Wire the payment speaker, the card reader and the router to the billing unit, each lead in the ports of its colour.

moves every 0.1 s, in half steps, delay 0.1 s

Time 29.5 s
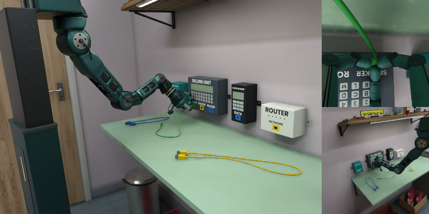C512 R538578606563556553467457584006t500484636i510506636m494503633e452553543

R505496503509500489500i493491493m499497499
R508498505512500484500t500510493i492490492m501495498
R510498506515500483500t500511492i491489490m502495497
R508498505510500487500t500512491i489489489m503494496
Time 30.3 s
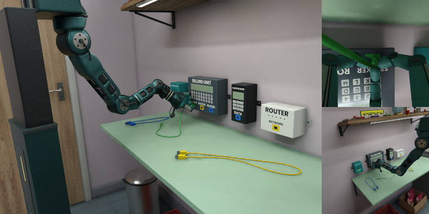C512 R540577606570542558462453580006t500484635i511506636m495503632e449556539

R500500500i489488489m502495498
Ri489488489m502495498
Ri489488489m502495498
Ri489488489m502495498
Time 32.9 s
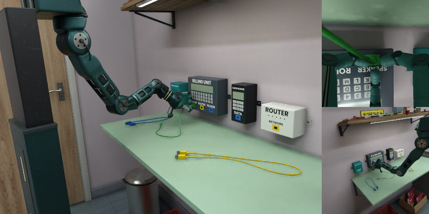C512 R538578605571543556465453581020t500481636i516509637m484509637e448557539

R485502490491518506500
R488504493494516506500
R493500496497510505500
R498500499
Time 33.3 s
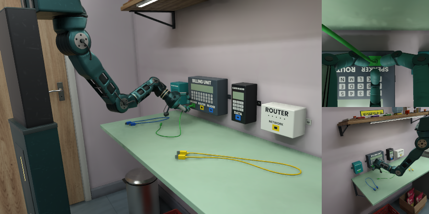C512 R535578603575549545477456587020t500481637i516509637m484509637e447555542

hold
hold
Rt500504500i497498500m504498500
Rt500505500i496497500m505497500
R502500501t500505500
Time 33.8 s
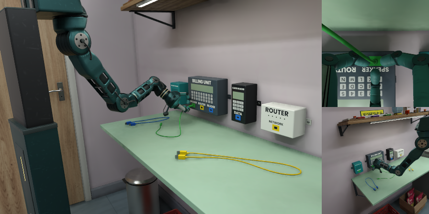C512 R535578603575550543479456587020t500481637i516509637m484509637e447555543

Rt500505500i495497500m505497500
R503500502t500505500i495497500m505497500
Rt500505500m505497500
R503500502t500505500i495497500m505497500
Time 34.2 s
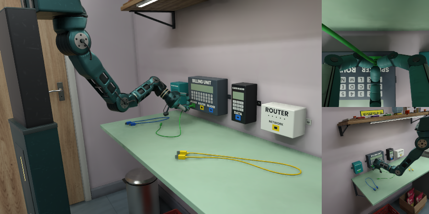C512 R535578603575550543479456588006t500489637i510506637m491505637e448554543

R507498504t500505499i500500499m505497499
R513498506t500502498i498499498m502499498
R516500508t500505496i493496495m506497495
R518500509
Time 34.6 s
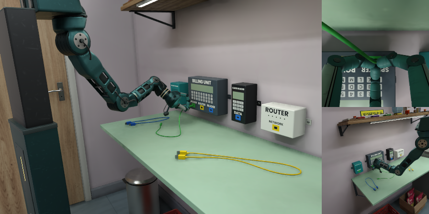C512 R536578603575550543479457588002t500491638i510506637m494503637e448554544

R518498509t500506496i491495495m506497496
R521498511501500498500m506496496
R523500512t500507496i490494494m507496496
R527500514t500508495i489494493m507496495
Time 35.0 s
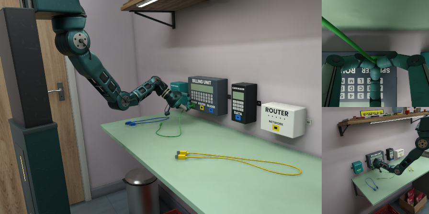C512 R537578604575551543479457588002t500490637i510506637m495503635e449553545

R528500515501500498500
Rt500509495i488493492m509495494
R528498515
Rt500510494i486492491m510494493
hold
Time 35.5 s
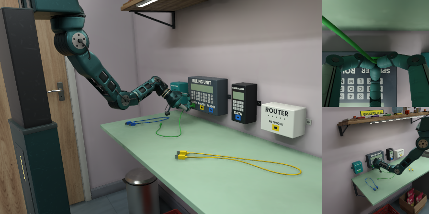C512 R537578604575551543479457588002t500490636i511506637m495503635e450552545

Rt500511494i485491490m511494493
R530500516t500512493i484491489m512493492
R532500517
R533498518i483490488m513493490
R535498519t500513492i483490487m513492490
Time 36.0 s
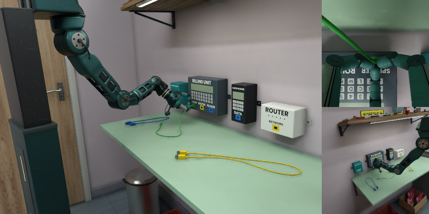C512 R537578604575551543479457588002t500490636i511506637m495503634e450552545

hold
Rt500514491i482489486m515492488
hold
hold
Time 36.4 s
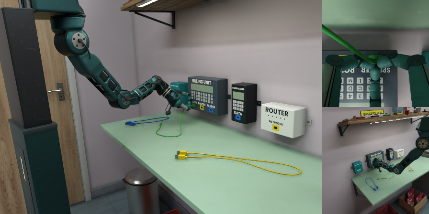C512 R538578604575551543479457588002t500490636i511506637m495503634e451552546

R520504510
R510504506t500508494i488493491m508495493
R505506503t500498498i499499497m496502499
R502506501t500491501i506503500m488507502
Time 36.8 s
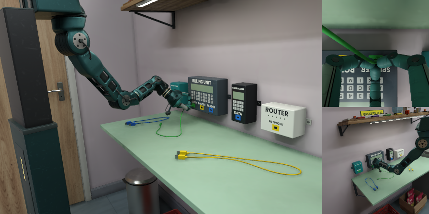C512 R538578604575550543479457588002t500490636i510506637m495503635e450552545

R498504499t500490501i507504500m487508502
R495500497t500491502i508505502m487507504
R486488492t500497500i504502501m494503502
R473478486498498499500m499501501
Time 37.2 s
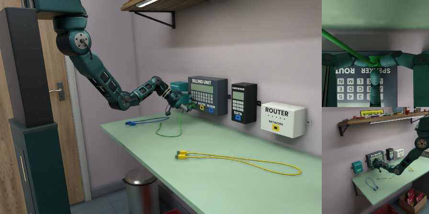C512 R538578604575550543479457588024t500480637i517510636m482510636e450553545

R457470478496490502500m501499500
R448470474492482505500t500501500i499500500
R448486474488474509500
R453504478486468510500
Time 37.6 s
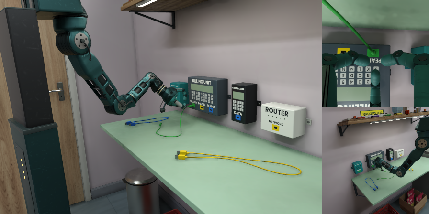C512 R530573601571552546474459587024t500480637i518510637m482510637e445557540

R457516483486466510500
R456518484485464509500
R456518484485464509500
R456516484485464509500
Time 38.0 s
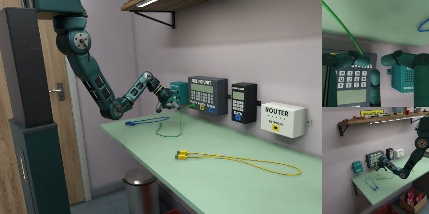C512 R519575597555562556456465583023t500480637i517510637m483510637e441561534

R456518484485464509500
R456518484486464510500
R456518484486464510500
R457516485486464508500
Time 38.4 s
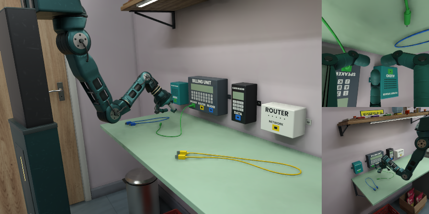C512 R508580593532573561436470571023t500480637i517510637m483510637e439564529

R457516485486466508500
R462516486488470509500
R469518490490474508500
R476522497492478505500
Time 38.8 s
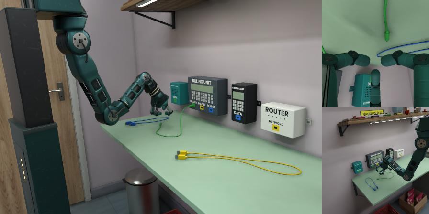C512 R499583591514580559423471557023t500480637i517510637m483510637e438565526

R483524504495484504500
R489522507496490502500
R495514504
hold
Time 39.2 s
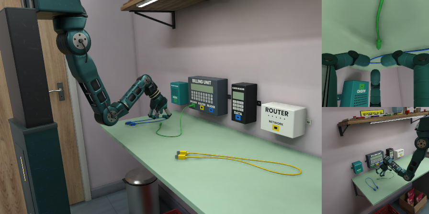C512 R495588591506582557418471549023t500480637i517510637m483510637e437565525

R500500500
hold
R499502502
R497520512
R495538523
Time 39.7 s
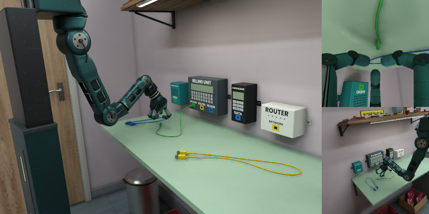C512 R495588592506582557418472550023t500480637i517510637m483510637e436565525

R494546525
R493544519
R494534513
R499524506
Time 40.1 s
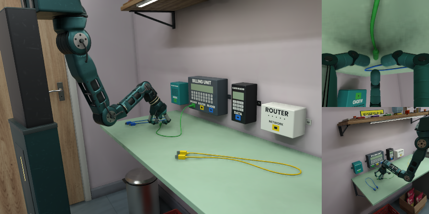C512 R494598596506582557418471549023t500480637i517510637m483510637e435566525

R501514503
R500510500
hold
R500502500
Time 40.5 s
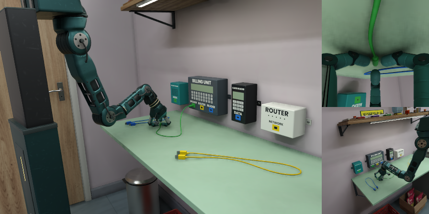C512 R494600597506582557418471550022t500480637i517510636m483510637e435566525

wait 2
Rt500505500i496498500m504497500
hold
Ri496498500m504497500
Rt500504500i496497500m505497500
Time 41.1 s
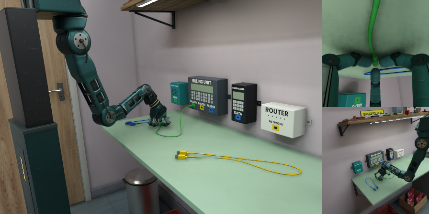C512 R494600597506582557418471550015t500485637i514508636m486508637e435566525

Rt500501499i498499499m502499499
Rt500505496i493496495m506496495
Rt500508493i489493490m510494491
Rt500505496i493496494m505497496
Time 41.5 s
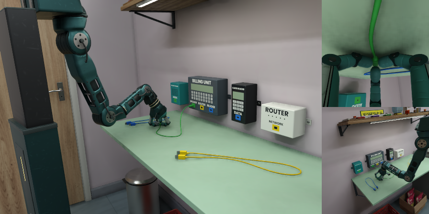C512 R494600597506582557418471550009t500486636i513507637m491505634e435566525

R500500500t500504497i494496495m501500500
R500498500m497502502
R500492500
R500482500
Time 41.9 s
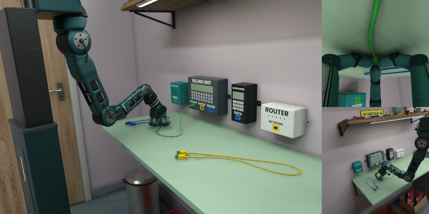C512 R494600597506582557418471550007t500485636i512507636m494504632e434566525

R500472500
R500464500
R500468500
hold
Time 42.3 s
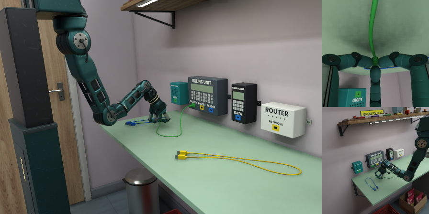C512 R494594597506582557418472550008t500485636i512507636m493504632e435565526

R502496501
hold
R500500500
R499496502502500501500
R499478509503506502500
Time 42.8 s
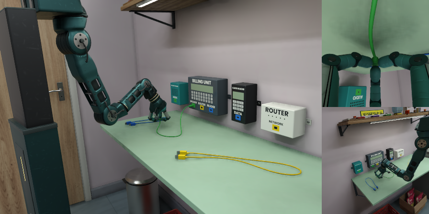C512 R494593597506582557418471550008t500485636i512507636m493504632e436565526

R500462519505512503500
R499454532507520504500
R500458542510526506500t500505497i493496496m502499500
R502466550514530508500t500506497i492495495m503498499
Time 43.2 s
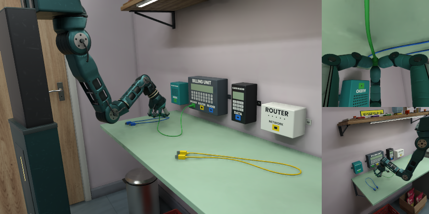C512 R494587600509580559423468555008t500486636i512507636m493504632e438563530

R505476553515532510500t500507496i491494494m504498498
R508484555517532511500t500508495i490494492m504498498
R511490554517530511500m502499499
R511494554516530512500i490494492m501499501
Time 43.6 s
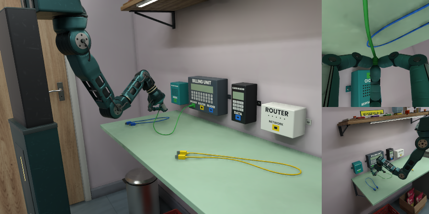C512 R496581611518574565439457567005t500486636i512507637m496502630e440560538

R511496554516532512500m500500502
R511498554516532512500
R511498554517532511500i490493492m499501502
R512498552517532511500
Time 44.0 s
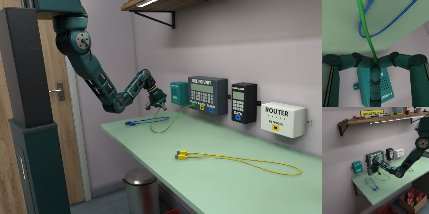C512 R498580621526569568456446572004t500487636i512507637m496502630e443555545

R511498554517530511500t500507495i491494492m498501503
R512498552516530512500t500506495i491494492
R512498552516530512500i491493492
R512498550515528510500i491493492m498501503
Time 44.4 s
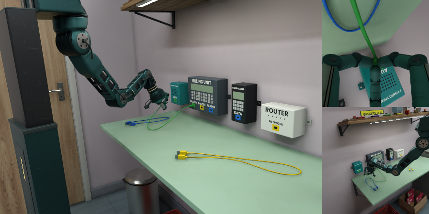C512 R502580634538563568480434572004t500487636i512507637m496502630e445550552

R515498544514526508500i491493492
R522498540512520507500i491493492
R527498536508514505500i491493492
R526500526t500508495i490492491m500500502
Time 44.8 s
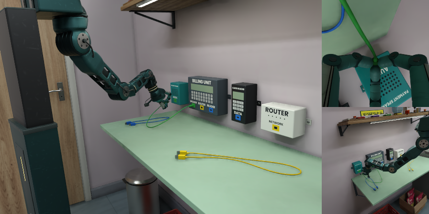C512 R505579643546559567496426568005t500487636i512507637m495503631e447543560

R521500515502504501500t500509494i489491489m501499501
R510500506t500508494i490492490m500500502
Rt500506495i491493491m499501503
R500498500i491493492
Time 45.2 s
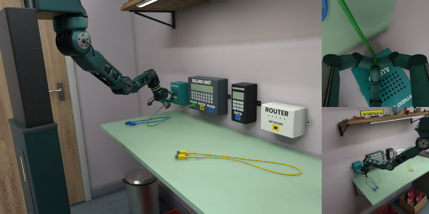C512 R510579647548558566501424565005t500487637i512507637m495503631e450538564

Ri492493492m498501504
Ri492493492
Ri492493491
Ri492493492m498501503
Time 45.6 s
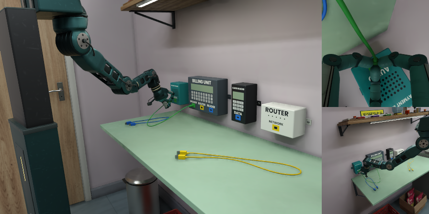C512 R510579648548558566501424565005t500487637i512507637m495503632e450537564

R502500501i492493491
R507502504500502500500i492493491
R510502506500504500500i492492491
R508504505500504500500i491492491
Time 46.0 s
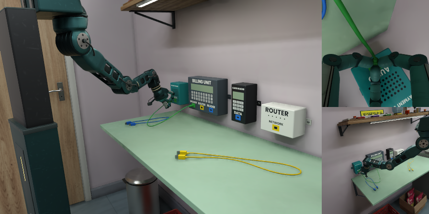C512 R510579648549558566501424565006t500487637i512507637m494503632e450537564

R507502504i491492491
R507500504i491492491
R508498505i491492491
R508500503i491492491
